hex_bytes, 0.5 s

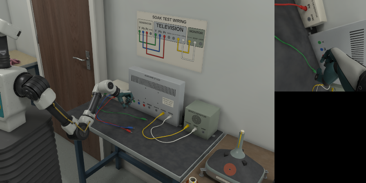R -50 834 1465, 49 85 -20, 44 -4 90, 10, tips 17 29 106, 18 65 108, 6 43 74, -10 40 66, -22 39 59. Base. Camera 1703, 0 44 90, 100 0 0

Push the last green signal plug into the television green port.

800800800800800800E5580080080080080080080080080080080080080080080071D4A8800
